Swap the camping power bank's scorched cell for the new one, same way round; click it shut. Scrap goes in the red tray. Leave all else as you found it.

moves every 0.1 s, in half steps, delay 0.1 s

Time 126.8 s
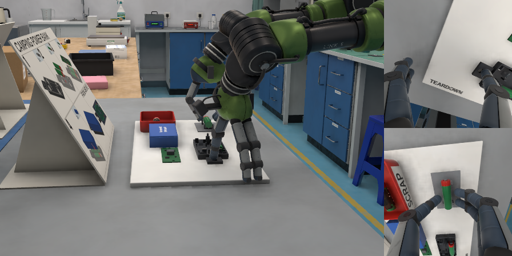C515 R510572560500600500600500509023t500480646i512520646m488520647e607499590 L518575474500600497458503591126t500575646i512426647m488426647e606499481

Rt500506500i500496500m500495500
Rt500500499i500496500m500495500
Rt500503499i500499500m500498500
Rt500508497i500496499m500495498 Lt500494502
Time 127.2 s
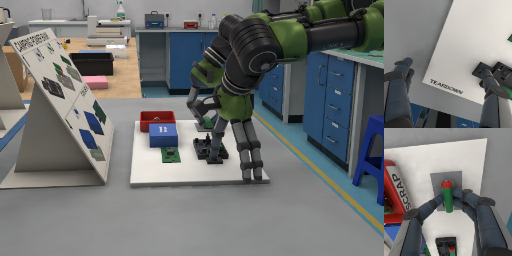C515 R510574560500600500600500509015t500484646i512516647m488516647e607499590 L518575474500600497458503591126t500575645i512426647m488426647e606499481

Rt500514495i500493497m500492496
Rt500514494i500491496m500490496
Rt500514494i500490496
hold
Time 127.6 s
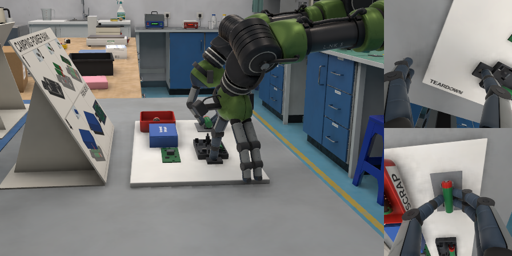C515 R510574560500600500600500509013t500486645i512516646m488515647e607499590 L518575474500600497458503591126t500575645i512426647m488426647e606499481

R500500500t500513495
R500486500m500490496
R500470498 Lt500494503
R498450482
R495442460
R492454422
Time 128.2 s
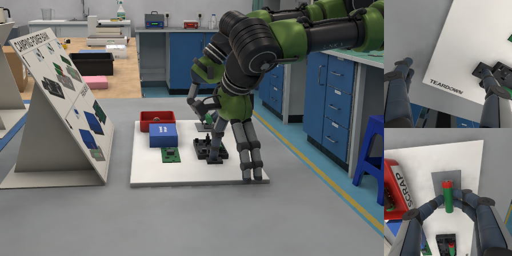C515 R510571560500600500600500509013t500486645i512516646m488516646e607499590 L518575474500600497458503591126t500575645i512426647m488426647e606499481

R487472388
R486488364
R486496354
R486498352
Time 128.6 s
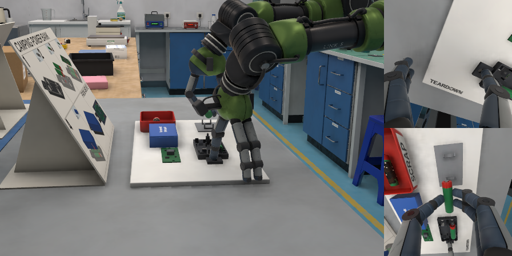C515 R509565545500600500600500509013t500486645i512516646m488516646e601499587 L518575474500600496458503591126t500575645i512426647m488426647e606499481

R486498352
R488500360
R489500372
R493508402
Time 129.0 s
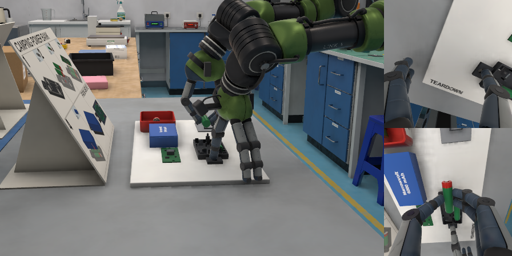C515 R507565521500600501600500509013t500486645i512516646m488516646e590497577 L518575474500600497458503591126t500575645i512426647m488426647e606499481

R494514430
R495524462
R499528480
R498522494
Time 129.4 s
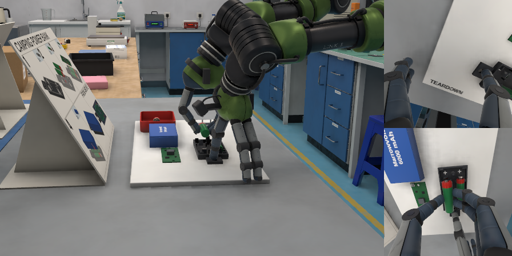C515 R506567508500600501600500509013t500486645i512516646m488516646e583495568 L518575473500600497458503591126t500576645i512426647m488426647e606499481

R500516498 Lt500493503
hold
hold
hold
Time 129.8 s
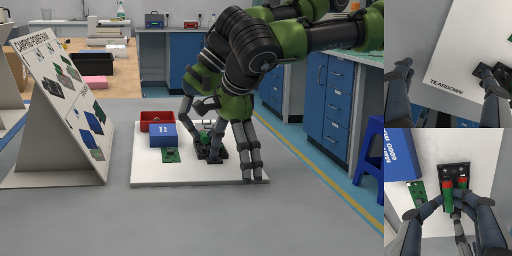C515 R506570507500600500600500509013t500486645i512516646m488516646e583494567 L518575474500600497458503591126t500575645i512426647m488426647e606499481

hold
R498504502
R498508502
R496510502
R498512502
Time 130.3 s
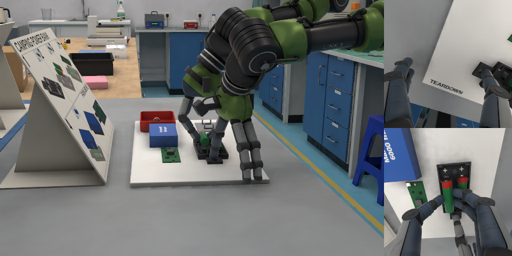C515 R506571507500600500600500509013t500486645i512516646m488516646e582494567 L518575474500600497458503591126t500575645i512426647m488426647e606499481

R498512502
R500514502
R500512500
R500512500t500509497i500493498m500492497 Lt500493503
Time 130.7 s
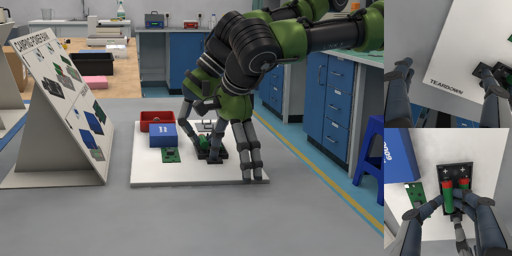C515 R505573507500600500600500509013t500486645i512516646m488516646e582494567 L518575474500600497458503591126t500575645i512426647m488426647e606499481

Rt500503499i500497499m500497499
Rt500499500i500501500m500501500
R500506502500500500500t500497500i500502500m500502500
Rt500496500i500503500m500503500
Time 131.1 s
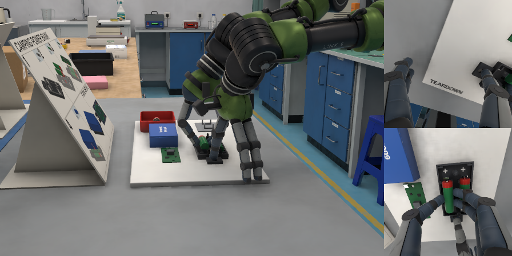C515 R505573507500600500600500509015t500484645i512517646m488517647e582494567 L518575474500600497458503591126t500575646i512426647m488426647e606499481

Ri500503500
R500504502i500503500
Ri500503500m500504500
Ri500504500
Ri500504501m500504501
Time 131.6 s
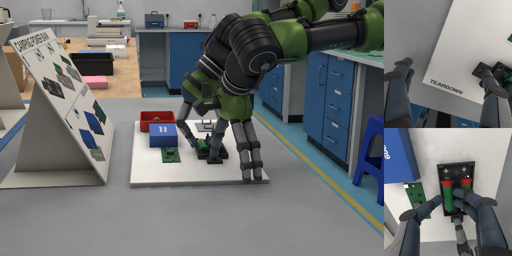C515 R505574507500600500600500509019t500482645i512518646m488517646e582494566 L518575474500600497458503591126t500575646i512426647m488426647e606499481

Rm500505501
Ri500504501
Ri500504501m500505501
Rm500505502
Ri500504501
R504500502m500505502
R504482502i500504501
R498462500t500494500i500509501m500510501
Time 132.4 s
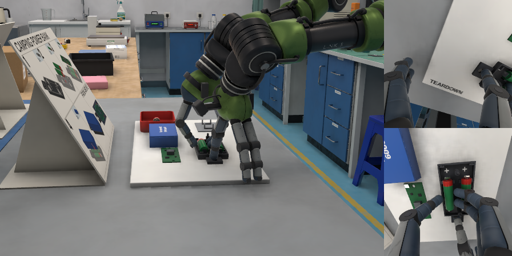C515 R505573507500600500600500509021t500482645i512520646m488519646e581494566 L518575474500600497459503591126t500575646i512426647m488426647e606499481

R472452491i500509501m500510501
R441454478i500502501m500503500
R417470468500498500500i500498500m500498499
R409490466m500496499
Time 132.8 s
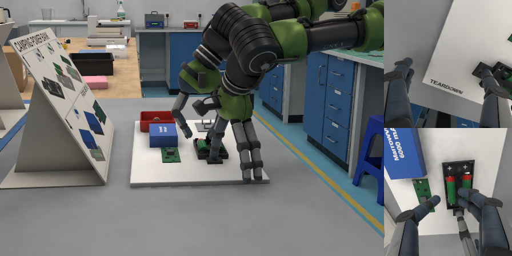C515 R502567506500600500600500509034t500476645i512527647m488528648e580493565 L518575474500600497458503591126t500575646i512426647m488426647e606499481

R427510472i500497499
R450524483
R474522493i500499500 Lt500492502
R490514498
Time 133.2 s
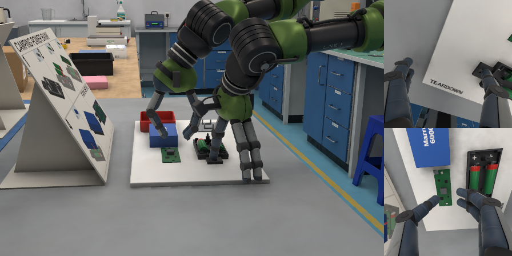C515 R490568501500600500600500509031t500476645i512524646m488524647e569486557 L518575474500600497459503591126t500575646i512426647m488426647e606499481

hold
hold
hold
Lt500493504
R500502500
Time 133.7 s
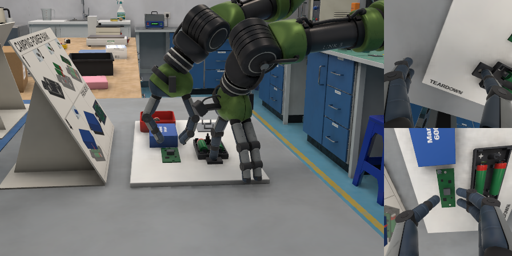C515 R488569501500600500600500509031t500476645i512524647m488524647e567485556 L518575474500600497458503591126t500575645i512426647m488426647e606499481

R498518502
R496534502
R496542502 Lt500492503
R498538502t500503500i500496500m500496500
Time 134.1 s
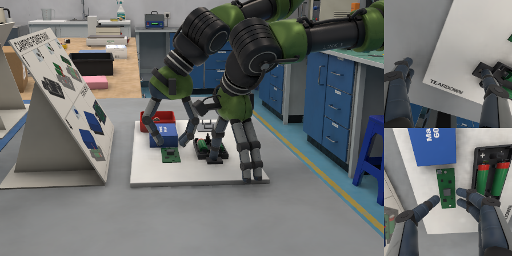C515 R488571500500600500600500509031t500476645i512524647m488524647e566484555 L518575474500600497458503591126t500575646i512426647m488426647e606499481

R500526502t500504500i500495500m500495500
Ri500495500m500495500
R500506502t500504500i500495500m500495500
R500506502t500504500i500495500m500495500
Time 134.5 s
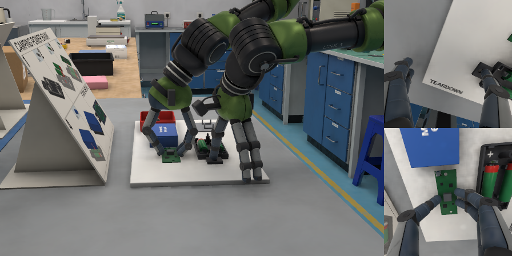C515 R488576500500600500600500509024t500479645i512520647m488521647e564482553 L518575474500600497459503591126t500575646i512426647m488426647e606499481

Ri500495500m500494500
Rt500499501i500494500
Rt500499500m500493499
Ri500499499m500493499
Rt500504499i500496499m500496499
Rt500510497i500492497m500492497
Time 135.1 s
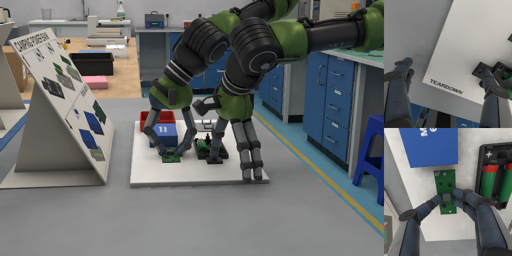C515 R488576500500600500600500509021t500480646i512518647m488518647e563482553 L518575474500600496458503591126t500575645i512426647m488426647e606499481

R498504502t500515494i500488495m500488495
R500494502t500516494i500486495m500486495
R500478500
R502452500
R512430504
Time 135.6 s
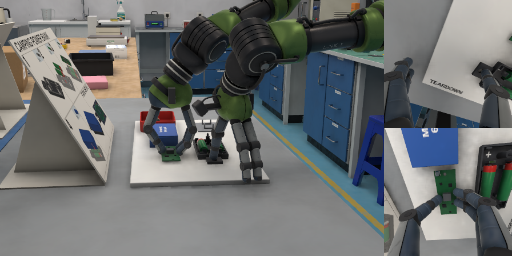C515 R488574500500600500600500509021t500481645i512518647m488518647e564483554 L518575474500600497458503591126t500575645i512426647m488426647e606499481

R546434517
R581452530
R603474537
R603488539500502500500
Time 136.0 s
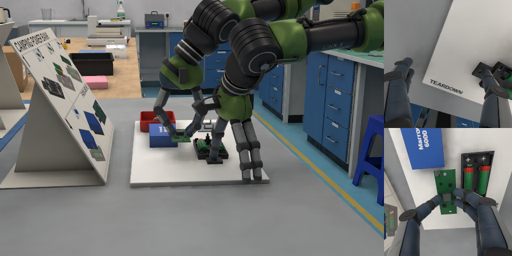C515 R495565503500600500600500509021t500481645i512518647m488518647e573489560 L518575474500600497459503591126t500575646i512426647m488426647e606499481

R583500530
R557510522
R532516513
R516520506
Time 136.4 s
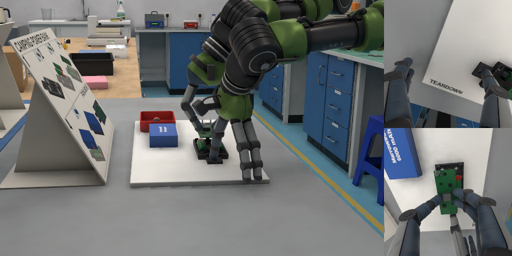C515 R508565507499600500600501509021t500481645i512518647m488518647e585495569 L518575474500600497458503591126t500575646i512426647m488426647e606499481

Lt500493503
R502510502
hold
hold
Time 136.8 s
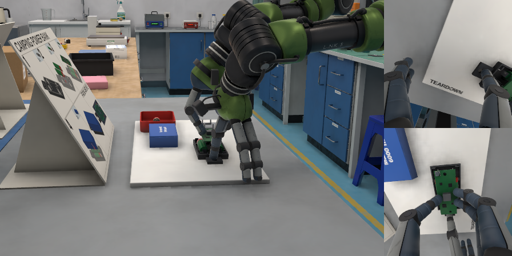C515 R510567508500600500600500509021t500481645i512518647m488518647e586496570 L518575474500600497458503591126t500575646i512426647m488426647e606499481

hold
R500502500
R502506500
R502508500
R500510500
R500510502
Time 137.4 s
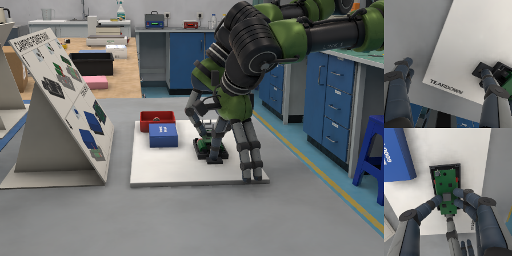C515 R510568508500600500600500509021t500481645i512518647m488518647e586496570 L518575474500600497458503591126t500575646i512426647m488426647e606499481

R498510502
R500510502
R500510500 Lt500492503
R500508500
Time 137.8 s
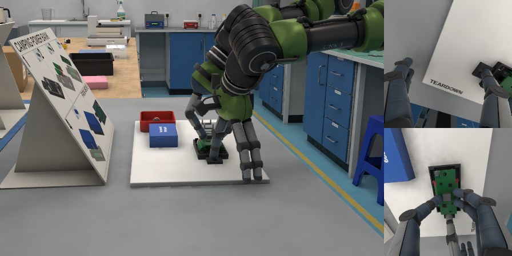C515 R510569508500600500600500509021t500481645i512518647m488518647e586496570 L518575474500600497458503591126t500575646i512426647m488426647e606499481

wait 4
Rt500511496i500490497m500491497
Rt500503499i500498499m500498499
Rt500497500i500504500m500504500
Rt500496500m500505499
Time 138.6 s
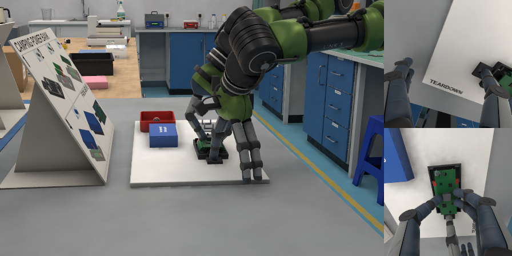C515 R510570508500600500600500508021t500480645i512518647m488518647e586496570 L518575474500600497458503591126t500575646i512426647m488426647e606499481

Rt500495500i500505500 Lt500493503
Rt500497500i500502500
Rt500499500m500501500
R498498500
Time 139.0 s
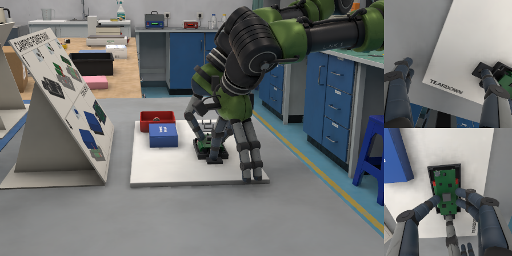C515 R510570508500600500600500509030t500476645i512523647m488523646e586496570 L518575474500600497458503591126t500575645i512426647m488426647e606499481

R498480500
R494462504t500496500i500505500m500504501
R471454521t500487500i500513500m500513500
R445460543t500480500i500521500m500520500
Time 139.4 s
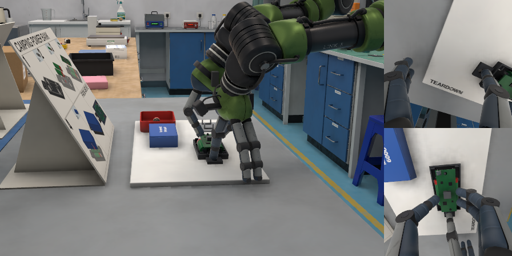C515 R510567508499600500600501509034t500474645i512525647m488525647e586496570 L518575474500600497458503591126t500575645i512426647m488426647e606499481

R416472564t500480500i500520500m500520500
R400486575 Lt500492503
R394494581
R398500579
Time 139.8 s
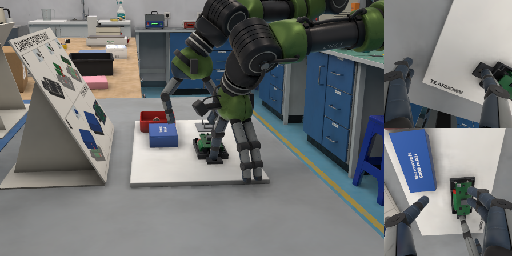C515 R497562518500600500600500509075t500453646i512546647m488545647e583495571 L518575474500600497458503591126t500575645i512426647m488426647e606499481

R416506566500502500500
R437512550
R461522529
R480528515
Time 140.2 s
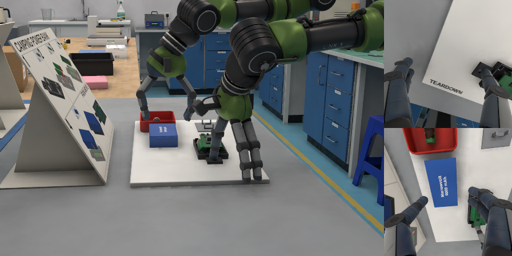C515 R484564528500600500600500508078t500452646i512547647m488546647e576493572 L518575474500600497458503591126t500575646i512426647m488426647e606499481

R492524506
hold
hold
hold
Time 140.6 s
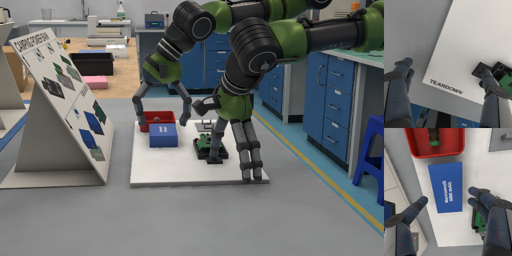C515 R483567529500600500600500508078t500452646i512547647m488547647e573492571 L518575474500600497458503591126t500575646i512426647m488426647e606499481

hold
R500514502500498500500
R500526502
R500534502 Lt500493503
R500536500t500504500i500497500m500496500
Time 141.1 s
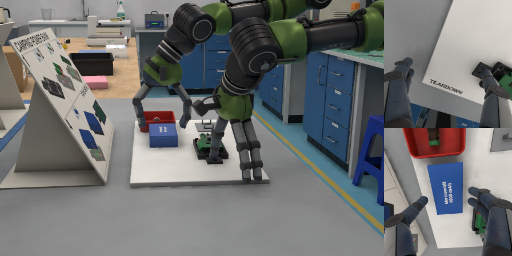C515 R483569529500600500600500508078t500452646i512547647m488547647e573492571 L518575474500600497458503591126t500575646i512426647m488426647e606499481

R500532500t500505500i500496500m500495500
R498528500
Rt500505500i500496500m500495500
Rt500505500i500496500m500495500
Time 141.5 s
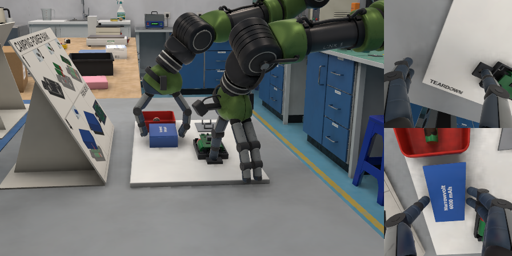C515 R483574529500600500600500509070t500456646i512544647m488543647e572492570 L518575474500600497458503591126t500575646i512426647m488426647e606499481

R500504502t500505500i500495500m500495500
Rt500505500i500495500m500495500
Rt500501500i500495500m500500499
R500502500t500504499i500497499m500497499
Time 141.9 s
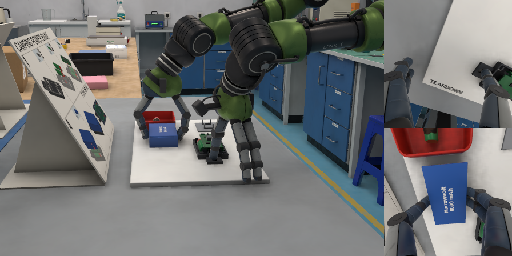C515 R482575529500600500600500509062t500460646i512539647m488539647e571491570 L518575474500600497458503591126t500575646i512426647m488426647e606499481

Rt500514497i500490498m500489498
R500498500t500524494i500483496m500482497
R500476500t500526493i500480496m500479496
R504454498t500526493i500479496m500478496
R525438481t500525494 Lt500493502
R551436459
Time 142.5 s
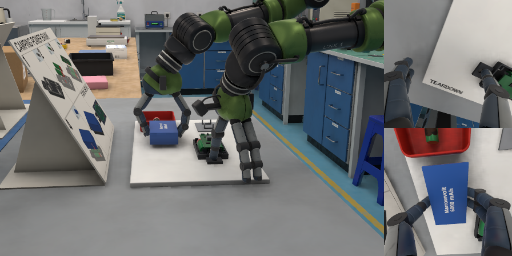C515 R483572529500600500600500509058t500463644i512538646m488538646e572492571 L518575474500600497458503591126t500575646i512426647m488426647e606499481

R580454438
R598474423 Lt500493503
R606490419
R602498421
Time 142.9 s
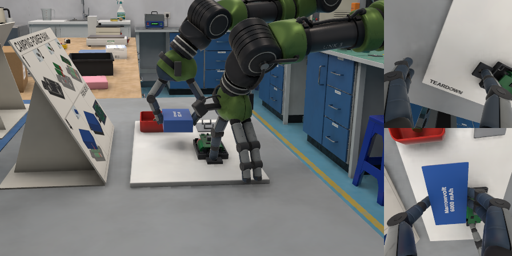C515 R493564521500600500600500509058t500463644i512538646m488538646e580494571 L518575474500600497458503591126t500575645i512426647m488426647e606499481

R584506434
R559512452
R537522473
R518526486 Lt500492504
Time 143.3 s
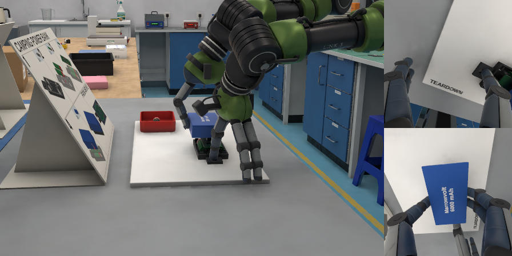C515 R507565509499600500600501509058t500463644i512538646m488538646e586496570 L518575474500600497458503591126t500576645i512426647m488426647e606499481

R508522494
hold
R500506500
hold
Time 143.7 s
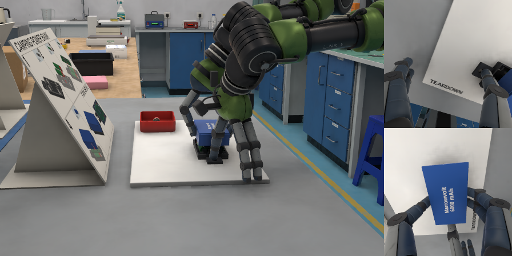C515 R510568507500600500600500509058t500463644i512538646m488538646e586496570 L518575474500600497458503591126t500575646i512426647m488426647e606499481

hold
hold
R498508500
R496516498
R496518498
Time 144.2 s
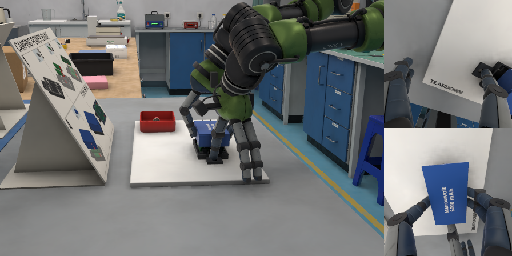C515 R510568507500600500600500509058t500463644i512538646m488538646e586495570 L518575474500600497458503591126t500575646i512426647m488426647e606499481

R498516498 Lt500492502
R500514500
R500514500
R500516500
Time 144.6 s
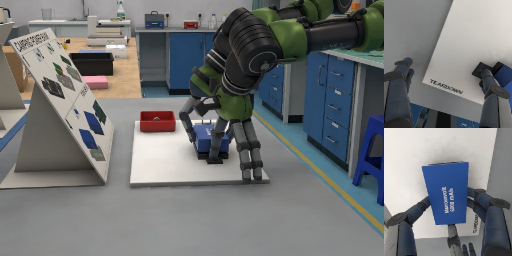C515 R509571507500600500600500509058t500463644i512538646m488538646e585495569 L518575474500600497458503591126t500575645i512426647m488426647e606499481

R500518500
R500522500
R500526500
R500526500 Lt500493504
